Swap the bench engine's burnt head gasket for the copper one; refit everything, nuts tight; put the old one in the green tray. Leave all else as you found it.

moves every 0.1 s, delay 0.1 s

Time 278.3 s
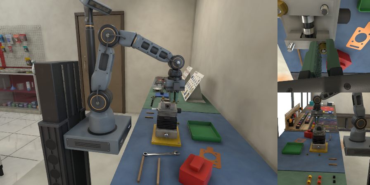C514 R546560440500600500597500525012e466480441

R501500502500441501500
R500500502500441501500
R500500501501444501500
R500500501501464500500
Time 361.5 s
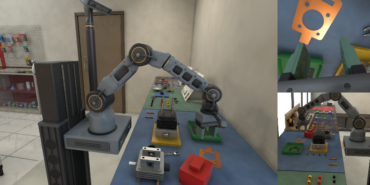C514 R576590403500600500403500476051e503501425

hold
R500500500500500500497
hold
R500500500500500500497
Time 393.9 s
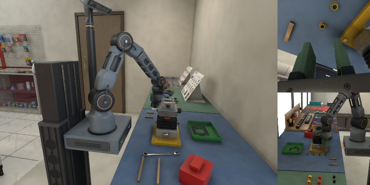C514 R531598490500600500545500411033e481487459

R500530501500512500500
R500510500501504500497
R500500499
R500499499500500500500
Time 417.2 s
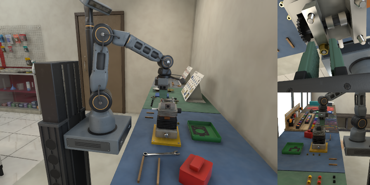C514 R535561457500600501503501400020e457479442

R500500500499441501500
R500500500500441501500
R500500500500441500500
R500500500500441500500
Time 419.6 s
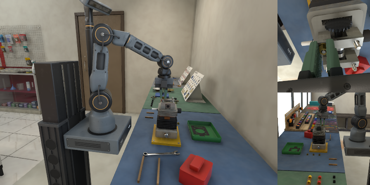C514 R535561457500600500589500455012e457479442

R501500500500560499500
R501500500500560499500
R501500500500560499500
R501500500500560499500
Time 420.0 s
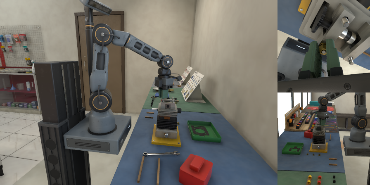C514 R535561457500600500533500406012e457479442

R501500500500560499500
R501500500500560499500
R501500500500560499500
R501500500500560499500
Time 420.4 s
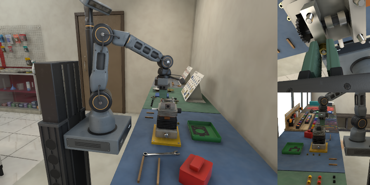C514 R535561457500600500439500420012e458479442

R501500500500559499500
R501500500500559499500
R501500500500559499500
R501500500500559499500
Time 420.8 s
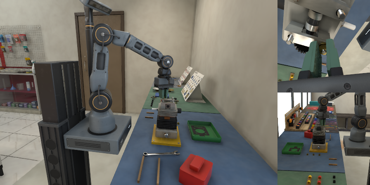C514 R535561457499600500400499495012e458479442

R501500500500559499500
R501500500500560499500
R501500500500560499500
R501500500500555499500
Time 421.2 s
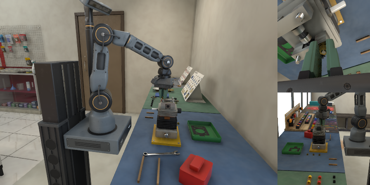C514 R535561457499600501432499574012e458479442

R501500500500535499500
hold
hold
hold
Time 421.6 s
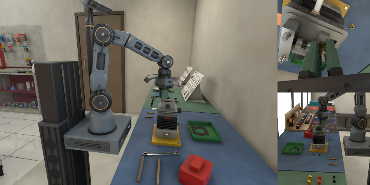C514 R535561457500600501458499591012e458479442

R501500500499500499510
R501500500499500500508
hold
hold
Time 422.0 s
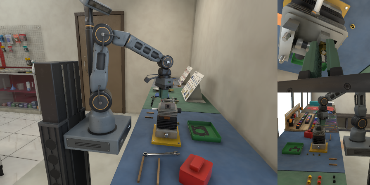C514 R535561457500600500459500591017e458479442

hold
hold
R499500500500487500500
R500500500500465500500
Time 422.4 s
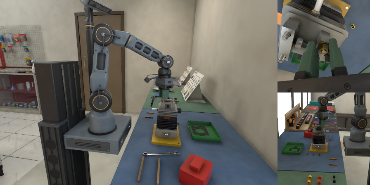C514 R535561457500600500446500584020e458479442

R500500500500449500500
R500500500500444500500
R500500500500443501500
R500500500500443501500
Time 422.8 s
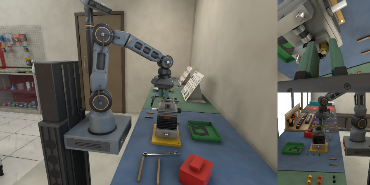C514 R535561457500600500404500528020e458479442

R500500500500443501500
R499500499500443500500
R500500499500443500500
R500500500500443501500
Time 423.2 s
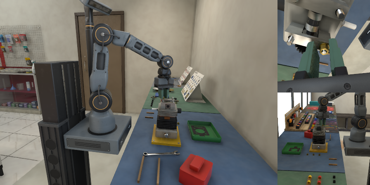C514 R535561457500600500421500439020e457479442

R500500500500443501500
R500500500500443501500
R500500500500444500500
R500500500500444500500
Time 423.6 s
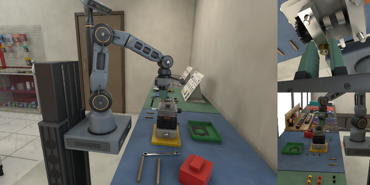C514 R535561457500600500482500402020e458479442

R500500500500443501500
R500500500500443501500
R500500500500443500500
R500500500500443500500
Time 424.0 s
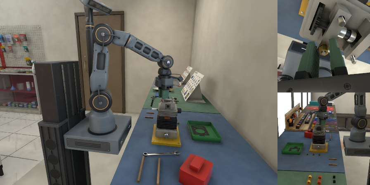C514 R535561457500600500569500427020e458479442

R500500500500443500500
R500500500500443500500
R500499500500456500480
R500499500500478500500
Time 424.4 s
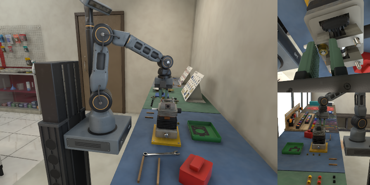C514 R535561457500600501599500489020e457479442

hold
hold
hold
hold
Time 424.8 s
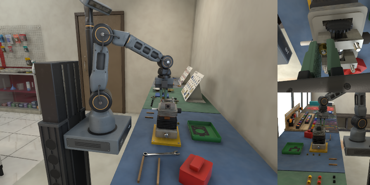C514 R535561457500600501600500491013e457479442

hold
hold
R501500499500513500500
R501500499500537500500
R501500499500554500500
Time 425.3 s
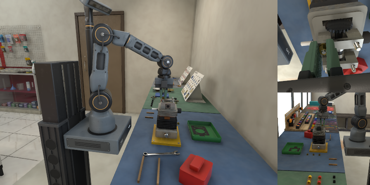C514 R535561457500600501597500477012e457479442

R501500500500559500500
R501500500500560500500
R500500500500560499500
R500500500500560499500
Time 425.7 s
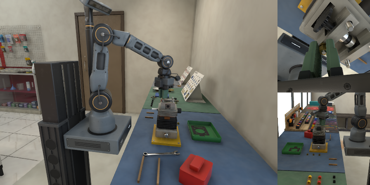C514 R535561457500600501536500407012e457479442

R500500500500559500500
R500500500500558500500
R500500500500557500500
R500501500500556500500
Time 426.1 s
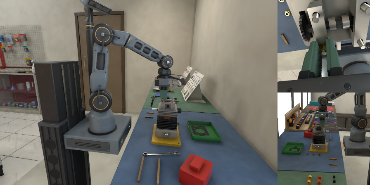C514 R535561457500600500453500412012e458479442

R500501500500556499500
R501501500500555499500
R501501500500554499500
R501501501500553500500
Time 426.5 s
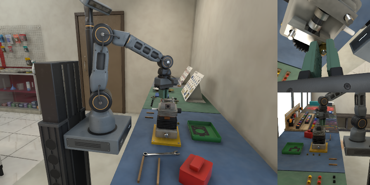C514 R535561457500600500407500464012e458479442

R501501501500552499500
R501501501500550499500
R501501501500548499500
R501501501500544499500
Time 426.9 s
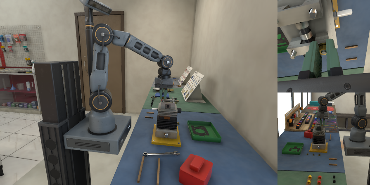C514 R535561457500600500411500545012e458479442

R501501501500539499500
R501500500500528500500
R501500500500514500500
hold
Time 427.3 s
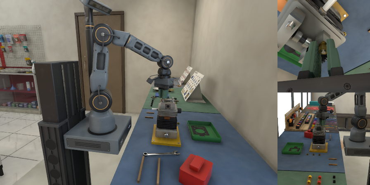C514 R535561457500600500435500576014e458479442

hold
R500500500500500500512
hold
hold
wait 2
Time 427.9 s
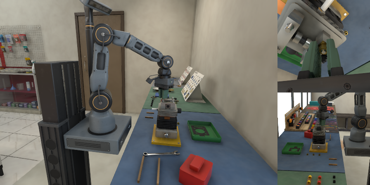C514 R535561457500600500435500576018e458479442

hold
hold
hold
R500492500
R501484501500498500500
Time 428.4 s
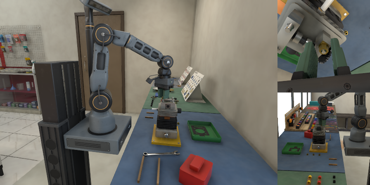C514 R535560457500600500435500576025e457479442

R507486510500485500500
R514495521500470500500
R520506529500459500500
R522512532500454500503
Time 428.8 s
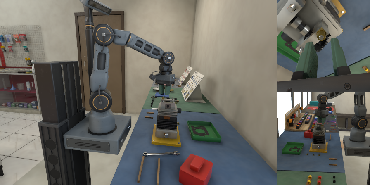C514 R539556463500600500416500554025e462480444

R522517533500453500500
R522520533501452500500
R520524529501451501500
R517527524500451500500
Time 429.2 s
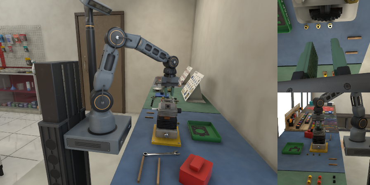C514 R548564477500600500401500487029e476484450

R513532520500451500500
R510534516500451500500
R508538511501451500500
R506540507501451500500
